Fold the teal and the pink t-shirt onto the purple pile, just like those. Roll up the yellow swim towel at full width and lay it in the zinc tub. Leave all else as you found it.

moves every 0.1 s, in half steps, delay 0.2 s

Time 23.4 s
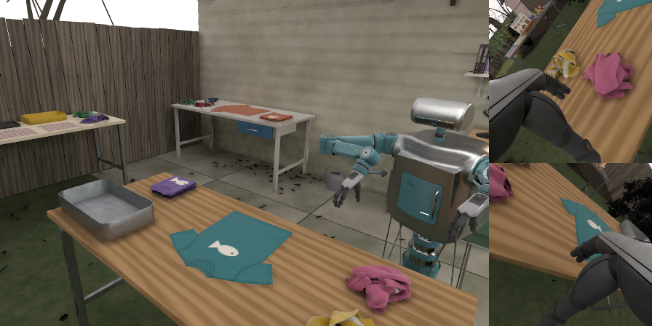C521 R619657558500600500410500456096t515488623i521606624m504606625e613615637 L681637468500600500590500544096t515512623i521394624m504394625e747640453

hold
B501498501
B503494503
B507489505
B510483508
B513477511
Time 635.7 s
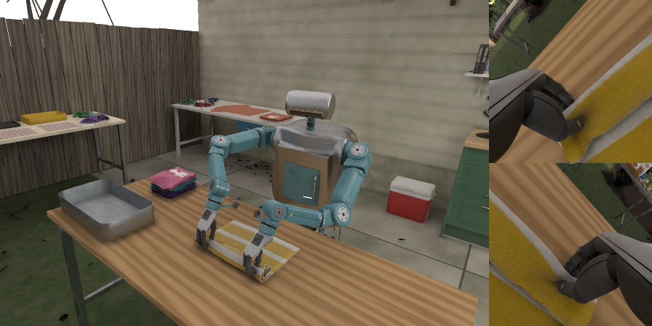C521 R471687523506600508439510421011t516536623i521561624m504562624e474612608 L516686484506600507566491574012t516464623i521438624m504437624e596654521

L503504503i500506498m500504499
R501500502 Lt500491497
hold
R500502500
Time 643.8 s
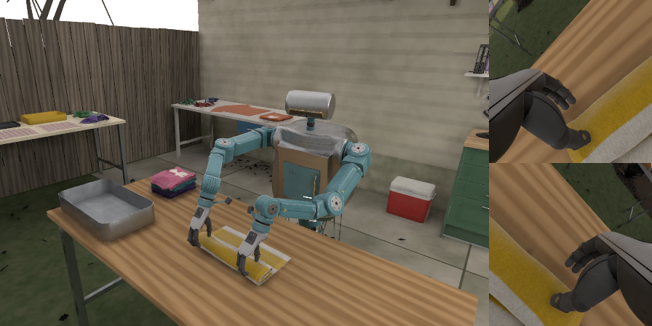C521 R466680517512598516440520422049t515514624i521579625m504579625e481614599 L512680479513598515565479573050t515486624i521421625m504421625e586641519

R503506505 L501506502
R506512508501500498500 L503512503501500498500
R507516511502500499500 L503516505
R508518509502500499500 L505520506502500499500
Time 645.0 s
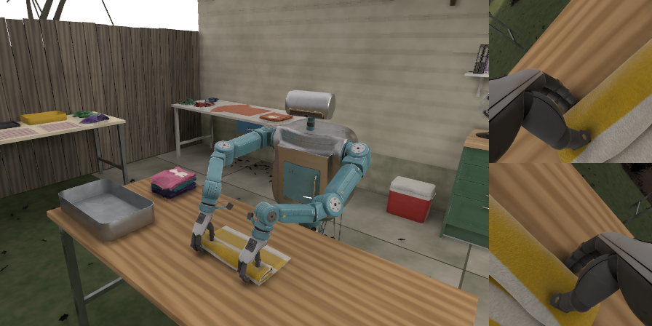C521 R468687519515597520441525423049t515514624i521579625m504579625e481617600 L513687480517597519564475572050t515486624i521421625m504421625e585642520

hold
hold
hold
Lt499500500
L500504500
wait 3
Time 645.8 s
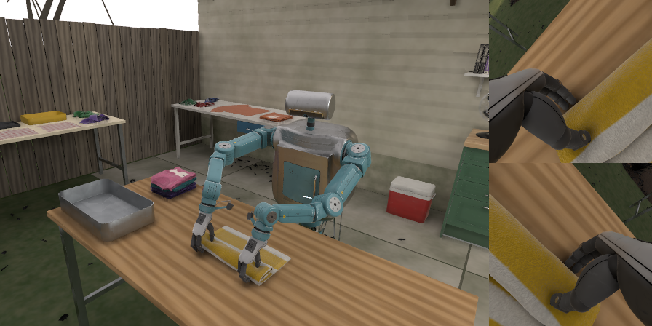C521 R468687519515597520441525423049t515514624i521579625m504579625e481618600 L513688480517597519564475572050t515486624i521421625m504421625e585642520

Rt500501500 L502502501501500498500t500499500m500501500
R501502502502500499500t500503500i500498500m500498500 Lt500497500i500502500m500503500
R501502502506500495500t500504500i500497500 L502502501503500497500t500496500i500503500m500501500
R503502503506500495500t500502500i500498500m500498500 L503502503506500495500t500498500i500502500m500502500
R503502503506500495500t500501500i500499500 L503502503507500496500i500501500
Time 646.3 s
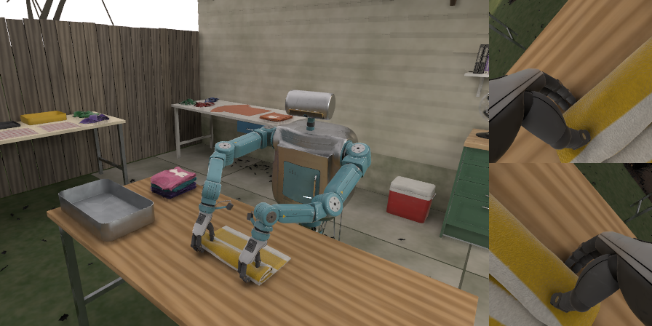C521 R468687520517596522441528424046t515517624i521577625m504578625e482618599 L513688480518596520564473572046t515484624i521423626m504422625e585641521

R503502503506500495500t501507499i500496499m500497499 L503502505506500495500t500494499i500505499m500503499
R503502503t501512498i500492499m500496499 L503500505503500497500t500488498i500508498m500505499
R503502505t501514498i499490499m500495499 Lt501486498i500510498m500506499
R503500505t501512498i499492499m500495499 L503500503t501488498
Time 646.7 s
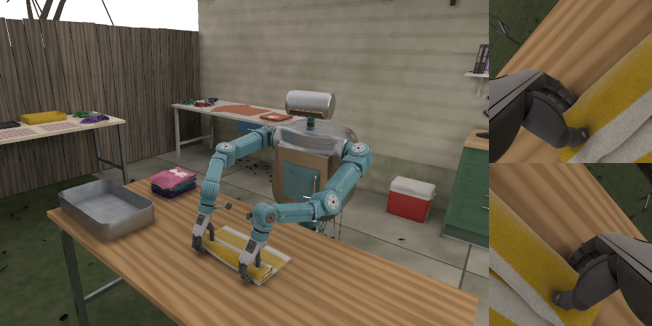C521 R469688521520595525442532425033t515524623i521571625m504574625e483618598 L514688482521595524563468571034t515477623i521429624m504426624e583640521

R501498502499500502500t501510498i500493499m500495499 L503500503498500501500t501491499i500506500m500504500
R503498503497500503500t500508499i500494499m500495500 L505500504497500503500t500492499i500505500m500504500
R503498505495500503500t500507499i500494499m500496500 L505500504495500503500t500492499i499505500m500505500
R505498506495500503500t500507498i500494499m500496500e486486512 L505500506495500503500t501492498i499505499m500505499
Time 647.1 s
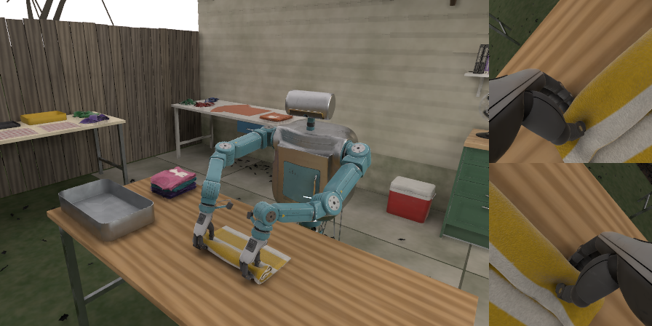C521 R470687522518595524442530424021t516532623i521566624m504569624e481617599 L515687482520595523564470571022t516470623i521435624m504431624e585642520

R505500506494500505500t500508498i500493499m500495500 L505502506495500503500t501491498i500506499m500505500
R505500506496500505500 L507502506496498505500i500506499
R504498507497500503500t500508498 L507500506496498505500i500506499
R506498508495500503500t500509498i500493498m500496499 L508500507494500505500t500491498i500507498m500504499
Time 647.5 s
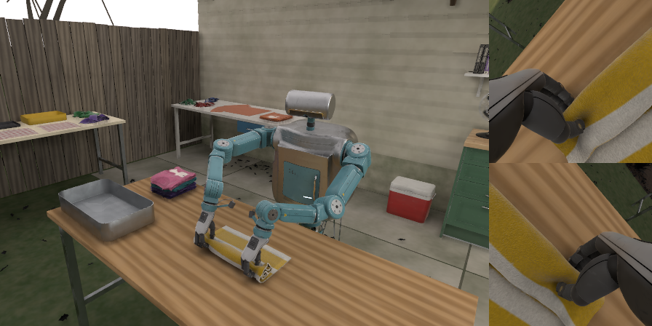C521 R470687522515597521441526423017t516532623i521564624m504566625e479615602 L515687483517597519564474572018t516468623i521436624m504434625e588646520

R506500508494500505500m500496499 L508500507494500505500i500508498
R506500508494500505500t500510497m500496499 L508502509494500505500t500491498m500505499
R506500508494500505500i499493498 L508500509494500505500
R505500510494500505500 L508500509494500505500t500490497
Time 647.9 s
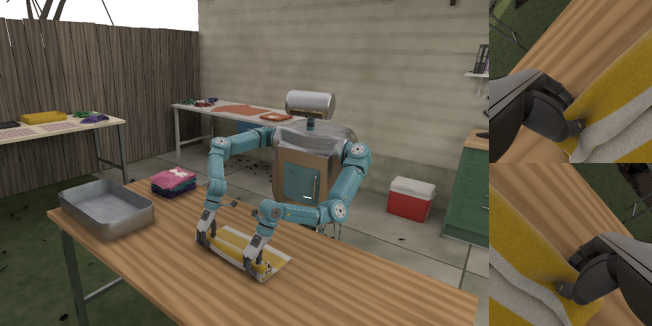C521 R472686524512598517440521423015t516533623i521563624m504564624e476614605 L517686484514598516565479573017t516467623i521437625m504435625e592650520

R506500508495500503500 L507500506494500505500i499508498
R505500506495500503500 L505502504m500505498
L503502503498500501500
R501502502 Lt500490497
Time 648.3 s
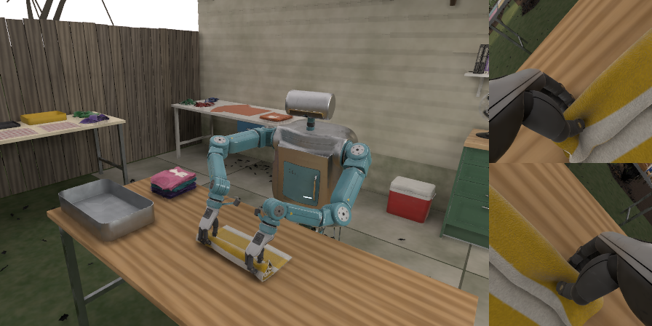C521 R473686525510599513440516422015t516534623i521563624m504564624e474613608 L518686486511599512566484574016t516467623i521437625m504436625e595653521

hold
hold
hold
R497500497497500503500 L499500498497500503500
R494498492494500505500 L494498492494500507500
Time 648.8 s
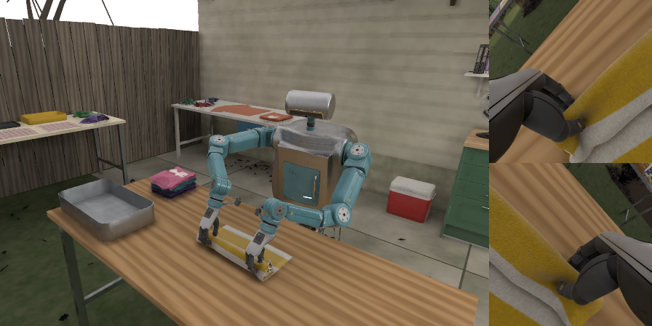C521 R473686525510599512440516422015t516534623i521563624m504564624e474613608 L518686486510599511566485574016t516467623i521437625m504436625e596653521

R488496486489500507500m500496499 L489498486491500508500
R483496480486500511500 L487496481486500511500i500508498
R482496478484500512500 L483494478483500514500
R480494475483500514500 L482494476483500514500t500489497
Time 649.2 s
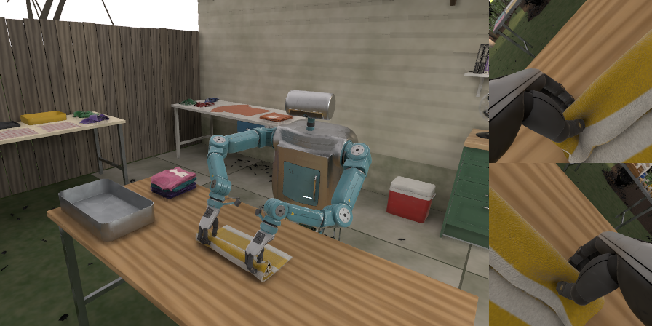C521 R470685522504600506439507421014t516534623i521563624m504564625e474613609 L516685483505600505566493575016t516467623i521437625m504436625e597654521

R478494475483500514500 L478496475485500514500
R475496472484500512500i500492498 L477496472486500512500
R474496469485500510500 L476496470486500512500
R472496467487500509500e511506484 L474498467488500511500
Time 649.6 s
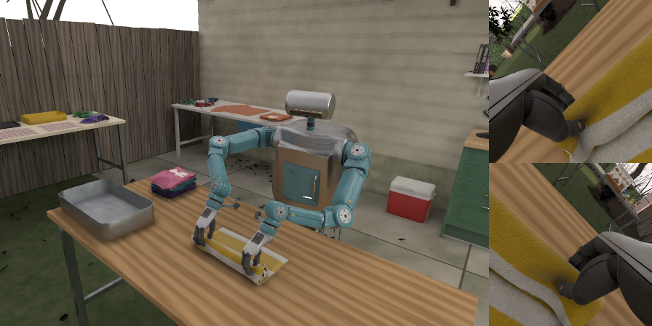C521 R466684518496600496439494421014t516534623i521563624m504564625e474615608 L512684478496600496566506575016t516468623i521438625m504436625e597655521

R472498467489500509500t500509498 L474498469488500511500
R474496469486500511500 L476496470488500511500
R480498475486500511500 L482498476486500511500
R486496483486500511500 L488496484486500511500
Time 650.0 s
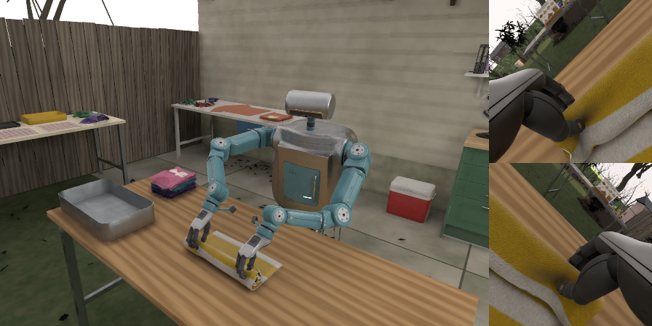C521 R460683510489599487440483422014t516534623i521563625m504564625e476617605 L506684472488598487565518574016t516468623i521438625m504436625e595653521

R498492499483500514500m501495499 L498492499483500514500
R511488514481500515500t500509497 L511488512483500516500e541532504
R518488522481500515500 L518490522483500516500
R522494525481500513500t500510497i500491498 L522494525483500514500
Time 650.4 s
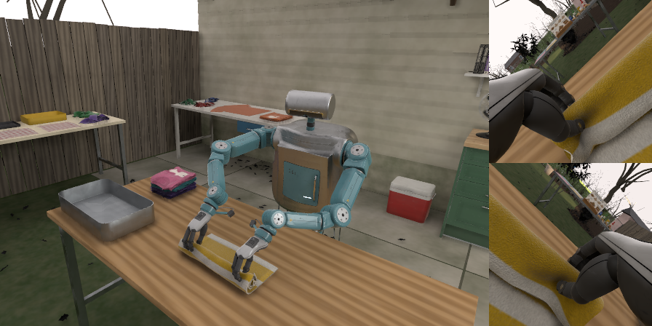C521 R458682508481595476442469425014t516535623i521563625m504564625e475619608 L504682469479595477563531571016t516467623i521438625m504436625e599657522

R523498528485500510500e485512529 L523498530486500512500
R523500528487500509500 L524500530488500511500
R522500525491500508500m500495498 L523502528491500508500i500508498
R518502524494500507500i499491497 L520502523494500505500
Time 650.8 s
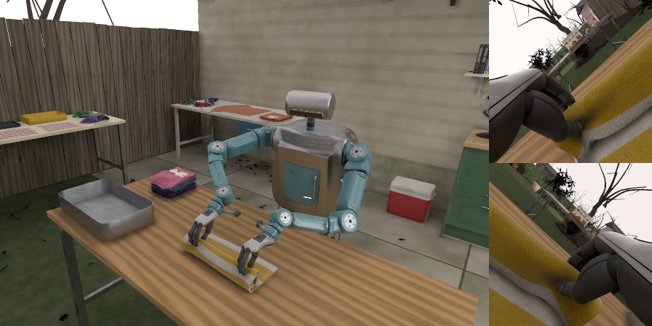C521 R462680513473589465445455429013t517535623i521563625m504563626e472622614 L508680474470589466559545567015t516468623i521438625m504437624e608664526

R514500517 L514500517497500503500
R509502513498500501500 L509500511498500501500t501488496m501504499
R505500506 L505500506
hold
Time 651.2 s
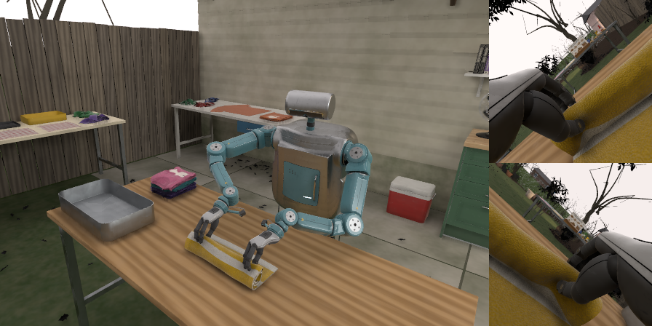C521 R466680517469587461447450431013t516535623i521563625m504563625e470624617 L512680479467587463558550565015t516468624i521439625m504437624e612668528

hold
Lm500505499
hold
R501500502498500501500 L501502502499500502500
R505504506494500505500 L507504506496500505500i499508497
R511508514491500508500 L511506512491500508500
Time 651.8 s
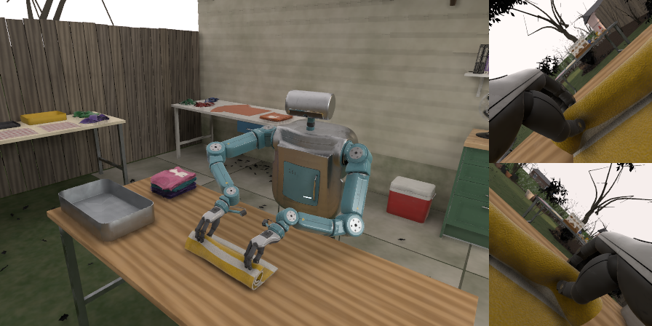C521 R466680517469586460447450432013t516535623i521563625m504563625e470624618 L512681479467587462558550565015t516468624i522439625m504437625e612668528

R515510519486500511500 L514508517486500511500
R518514524484500512500e500526513 L518514522483500514500
R521518527481500513500e502528513 L522518525483500516500
R520516525483500514500 L522518525485500514500
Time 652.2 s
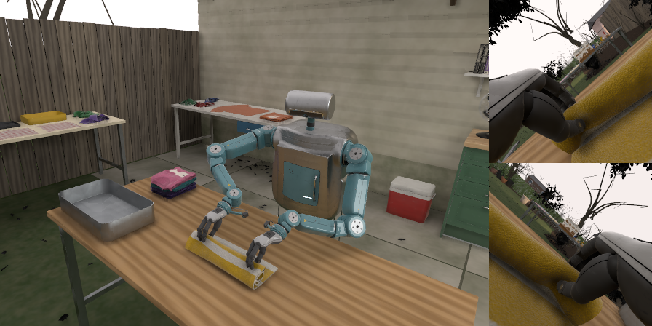C521 R469682520464581454450442436013t516535623i521563625m504563625e470629620 L514682482461581456554558561015t516468624i521439625m504438625e618673533

R518514522486500511500 L518514522488500511500
R514512515492500506500 L512510516492500506500
R508506509498500501500 L508506509498500501500
R503502505502500499500 L503502505503500497500e504496493
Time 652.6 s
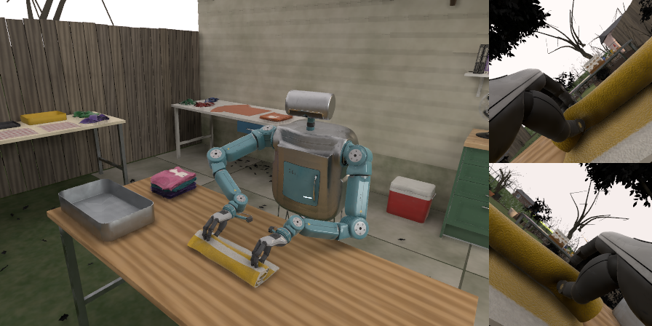C521 R472685525458573446456431442013t516535623i521563625m504563625e471634622 L518685486454573449548569554014t517468624i521439624m504439625e623678541

R501498502506500495500 L503500503506500493500e502492486
R502498501508500494500 L502498501506500493500
R502498501508500494500 L500500500508500494500
R499500502509500492500t500509497 L500500500509500492500t500489497i500506499m500502499
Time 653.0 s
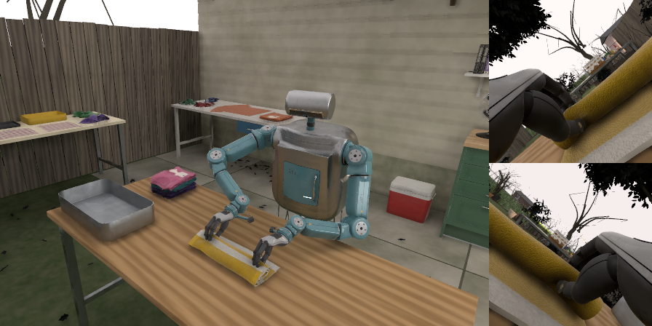C521 R473685526459574447454433441013t516535623i521563625m504563625e471633623 L519685487456575450550567556014t517468624i521440624m504439625e624677539

R499500502511500493500t499503499i500496498m500498499 L502498501509500490500t499494499i500502500m500500499
R500498500511500493500t499494501i500503500m500504500 L500498500511500491500t499503501i500495501m500495501
R500498500511500491500t499492501i501505500m500505500 L500498500511500491500t499506501i500493501m500494501
R500498500513500491500t499491501i501506500m500506500 L500498500512500489500t499506500i500493500m500494501
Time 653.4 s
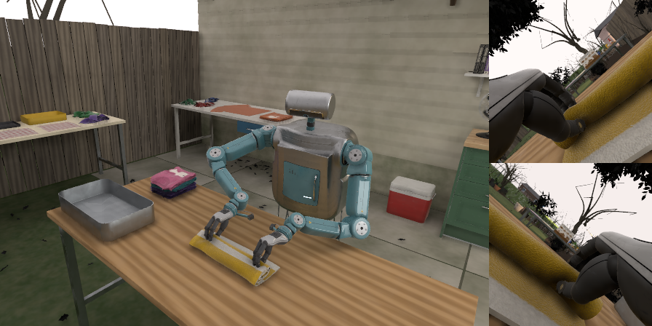C521 R474685526463580453451440437015t516533623i521563625m504563625e470631623 L519685488460580455553560559016t516469624i521438625m504438624e622675536

R500498500513500491500t499491500i501507500m500506500 L501498502512500489500t499507499i500493499m500493500
R504498501514500489500i500506500 L501498502514500489500t499504500i500496500m500496500
R503496503514500488500t500495500i500505500m500504500e495474496 L501496502514500489500t500505500i500495500m500495500
R503492503514500488500m500504500 L501494502514500488500
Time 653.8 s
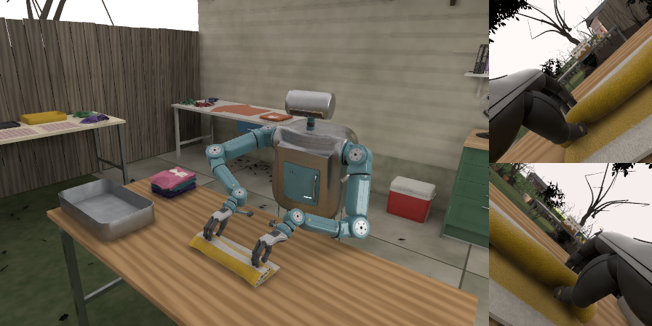C521 R474685527468586460447449432034t515522624i522571625m504571625e469628622 L520685488466586462557551564032t515477624i521429625m504430625e620673533

R501492502517500486500t500496500i500504500m500504500 L501492502517500486500t500505500i500495500m500495500
R501492502519500485500t500496500i500504500m500505500 L501490502517500484500i500497500
R498488499521500485500 L500488500518500482500t500504500i500496500m500496500
R497484495521500485500t500497500i500502500m500503500 L497484495520500483500t500504500i500497500m500497500
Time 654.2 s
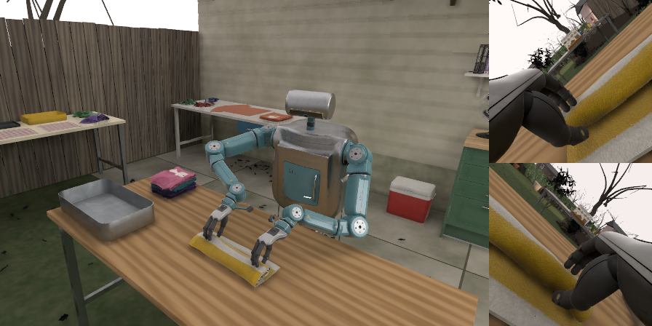C521 R475684528477593470443463427043t515518624i522576625m504576625e468622622 L520684489475593472561538569042t515481625i521424625m504425625e616670530

R493476489522500483500 L492476491522500482500
R488470486524500482500i500502500e504452478 L488470486523500480500i500498500m500498500
R484464483525500480500 L484464483523500480500i500499500
R483468478525500480500t501499500m500501500 L485468481523500480500t500501500i500499500e448442466
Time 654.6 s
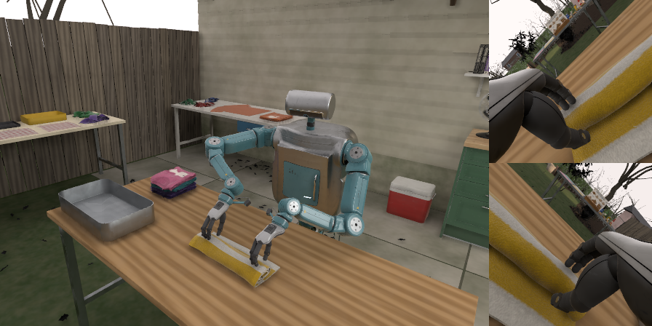C521 R474680527488598485440481422049t515515624i522579625m504579625e469614618 L520680488488598486565518573050t515486625i521421625m504421625e607664525

R483478478522500483500 L482476482520500481500m500499500e458436465
R483488478519500487500t500499500m500501500 L483488478517500484500t500501500i500499500e464442473
R482496478516500488500t500499500 L483498478516500488500e465454485
R482504476514500489500t500499500i500501500m500501500 L482504478513500491500t500501500i500499500m500499500
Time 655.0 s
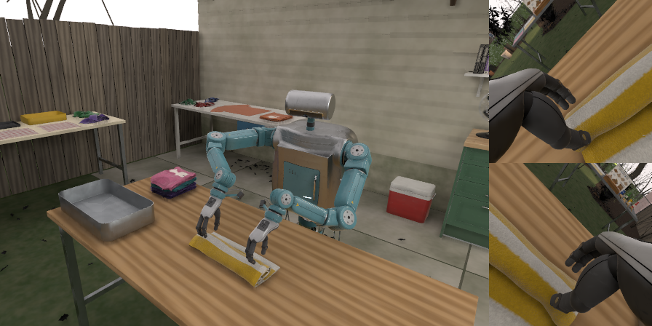C521 R471674523501600502439502421051t515514624i522580625m504580625e472609611 L517675485502600502567497575052t515486625i521420625m504420625e597651518

R480510475511500491500t500499500 L478508475511500491500
R480512475509500492500 L478512475509500492500
R482514478508500494500 L482514478506500493500
R487514481 L485514481503500497500
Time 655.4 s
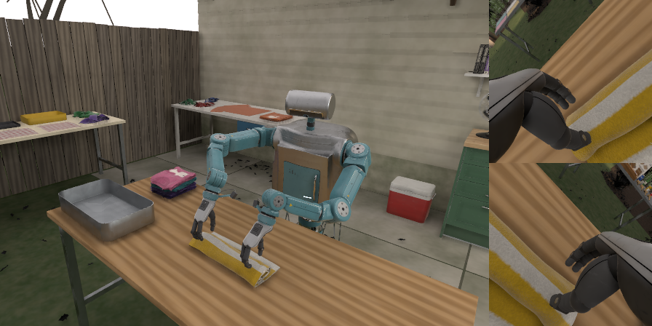C521 R467675518509599512440515422053t515513624i522581625m504581625e477611603 L513676480510599511566485574053t515487625i521419625m504419625e589643518

R489514486502500499500 L489510486502500499500
R492508491 L494508492
hold
hold
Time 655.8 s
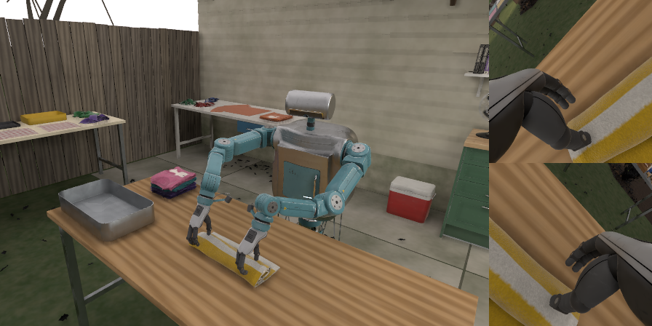C521 R464678515512598515440519422053t515513624i522581625m504581625e482614598 L511678477513598515565481573053t515487625i521419625m504419625e585639518

hold
R499504502 L500502500
R501506502t500501500i499499500m500499500 L500506500t500499500i500501500m500501500
R503512503502500499500 L500512500501500498500
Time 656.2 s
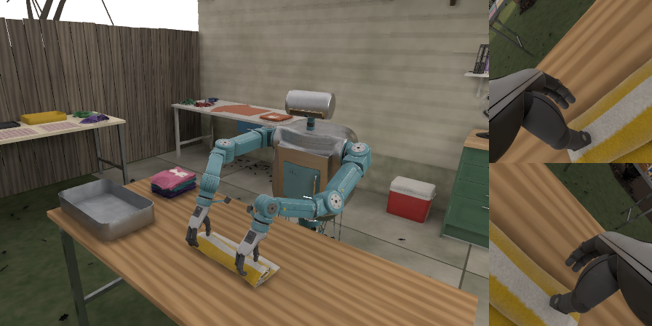C521 R464678515511598515440519422053t515513624i522581625m504581625e482614599 L510678477512598514565481573053t515487625i521419625m504419625e585639519

R505514506503500497500 L499516502503500497500
R505518506503500497500 L499516502503500497500
R503518505503500497500 L501518502503500497500
R503520503505500497500 L502520501503500497500
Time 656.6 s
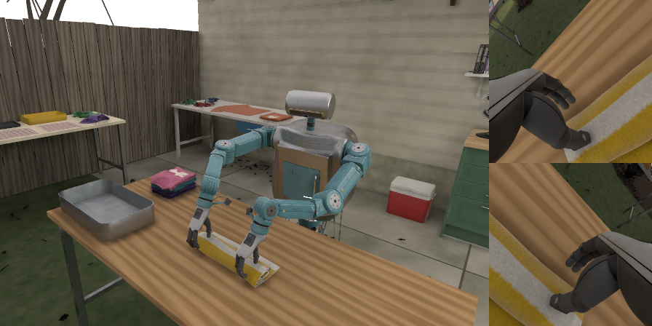C521 R465681516513598517440521423052t515514624i521580625m504580625e482616599 L510681477514598516565479573052t515486625i521420625m504420625e584638519

R503520503505500497500 L502520501505500497500
R501518502505500497500 L502518501503500497500
R502516501 L499516502503500497500
R502512501502500499500 L500512500
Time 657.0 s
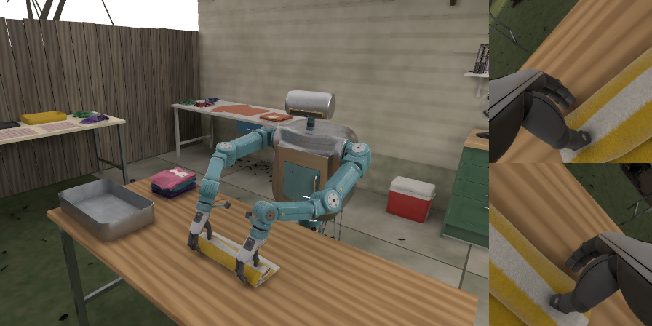C521 R466685517515597520441525423052t515514624i521580625m504580625e484618597 L511685478517597519564475572052t515486625i521420625m504420625e583638520

R499510502 L500508500t501500500
hold
Lt501499500
hold
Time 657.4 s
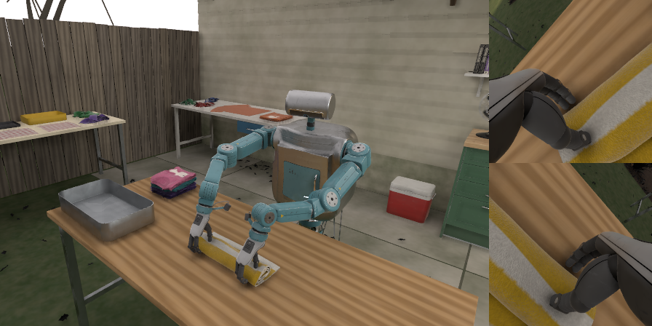C521 R466687517516596521441526424052t515513624i521580625m504580625e485619596 L511687478517597520564474572052t515487625i521420625m504420625e582637521

hold
Rt500501500
hold
R500502500501500498500t500502500i500499500m500499500 L500504500502500499500t500497500i500502500m500501500
R500502500502500499500t500507500i500496500m500498500 L502504501t500493500i500504500m500503500
R500502500505500497500t500501500i501500500m500499500 L502502501503500497500t499500500i500501500m500501500
R502502501506500495500t500505500i500497500m500498500 L502502501506500495500t500495500i500503500m500502500
R501504502506500495500t500502500i500498500m500498500 L501502502506500493500t500498500m500502500
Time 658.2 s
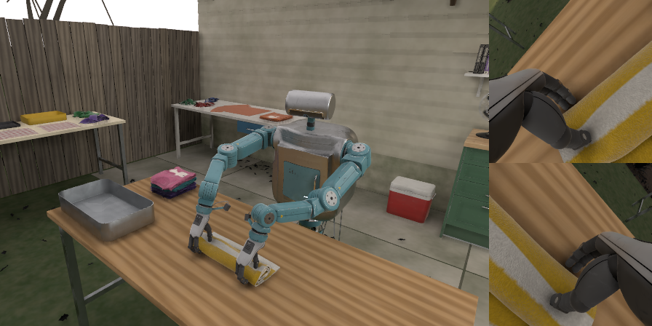C521 R466687517517596523442529424047t515516624i521578625m504579625e486619595 L511687478519596521564471572047t516484625i521423625m504422625e581636521

R503504503506500495500i500498500m500499500 L501504504506500495500m500501500
R503502503t500508499i500495499m500497499 L503502505503500497500t500492499i500505499m500504499
R503502503502500499500t500513498i500492499m500495499 Lt500487498i500509499m500505499
R503500505t501514498i500491499m500494499 L503500503t501486498i500509499m500506499
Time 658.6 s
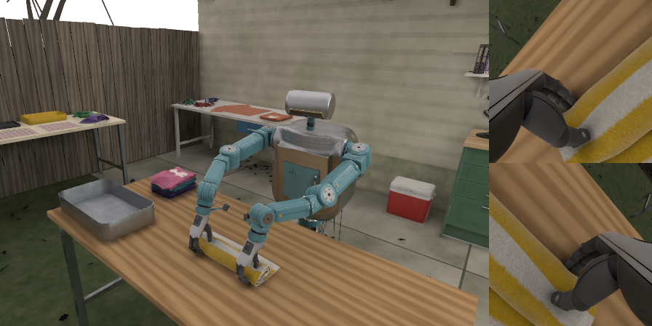C521 R467687518520594526442533425044t515518624i521576625m504577625e489620593 L512687479522594525563467570044t516482625i521424625m504423625e578632521

R503498503t501512498i500493499m500495500 L503500503t501487497i500508499m500505499
R501500502498500501500t501510498i500494499m500495500 L503502503499500502500t501489498i500506499m500505500
R501500502t500508498i500494499m500495499 L503500503497500503500t500490498i499506499m500505500
R503498505497500503500t500507498 L505500504
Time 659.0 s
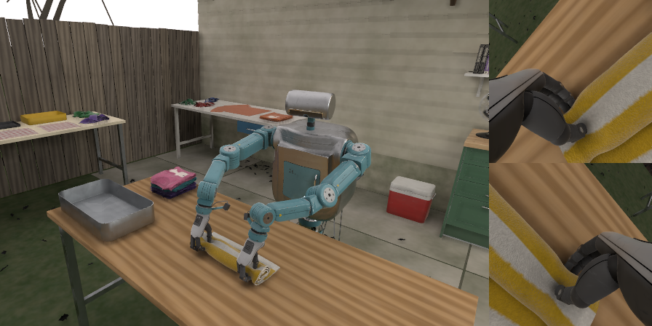C521 R468687519521594527443534425024t516530623i521567624m504571624e487619594 L513687480523594525563466570026t516472623i521433624m504430624e580634521

R503498505497500503500t500507499i500495500m500496500 L505500504498500501500t500490498i500507499m500504500
R505498506495500503500m500496500 L505500506497500503500
R505500506495500503500t500507499i500495499e480488517 L507500506494500505500t501490497i500508498m500504499
R507500506494500505500t500508498i500494498m500494499 L507500506494500505500m500504499
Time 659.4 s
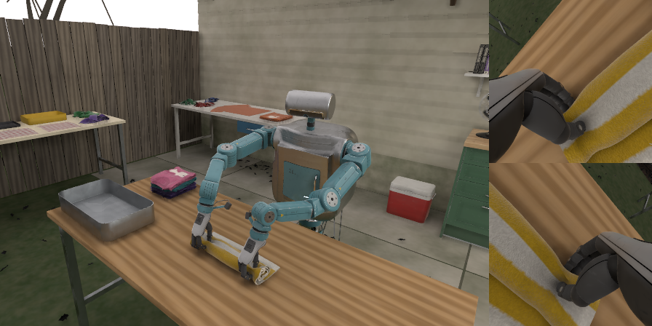C521 R468686520519595525442531425018t516533622i521564624m504568625e483618598 L513686480521595523563469571021t516470623i521434625m504433625e583639520

R506498508494500505500i500493498 L507500506494500505500t501490498i499508498m500504499
R506498508493500504500t500508498 L508500509494500505500
R505498510492500506500 L510500509494500507500
R506500508492500506500m500495499 L510500509494500507500t500491498i500509498m500504499
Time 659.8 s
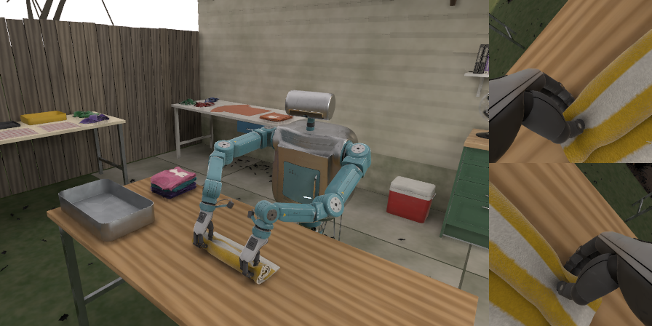C521 R469686521516597521441526423015t516534623i521562624m504566625e479616602 L514686482517597519564474572018t516467623i521435625m504435624e588644520

R508500509494500507500t500509498 L508500509494500507500
R506500508494500505500i499493498 L506500508494500505500t500491497
R505500506495500503500m500495498 L505502506495500503500t500490497i500509497m500504499
Rt500509497m500494498 L503502503
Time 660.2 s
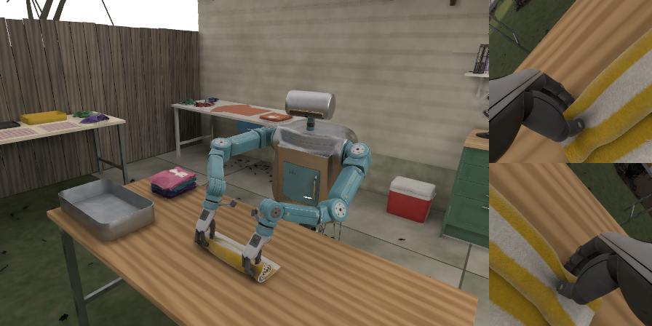C521 R471685523511598516440519422014t517535623i521562624m504566625e476615606 L516685483513598515565480573016t516467623i521436625m504436624e592649520

Ri500493498
Rt499509497
L502504501500500500500i499509498
hold
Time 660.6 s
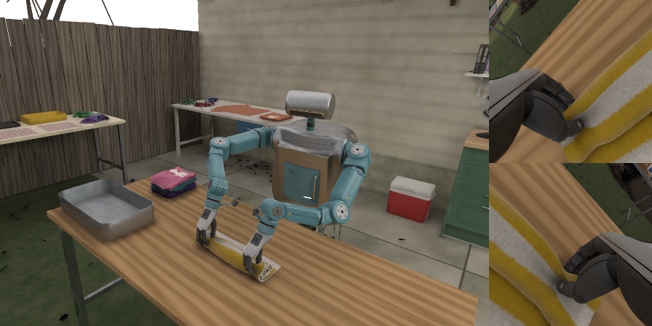C521 R471685523511598514440517422011t517536623i521561624m504563625e475615606 L516685484512598513566482573015t516466623i521436625m504437624e593650520

Ri500494499
R497498497497500503500 L499500498497500503500
R493496494492500506500i499493498m501496499 L495498494494500507500t501490497m500504499
R491494489489500509500t499510497 L493496489489500509500
R488492486486500511500m500495499 L491492487486500512500
R486492483482500511500 L490492485483500514500i500509497
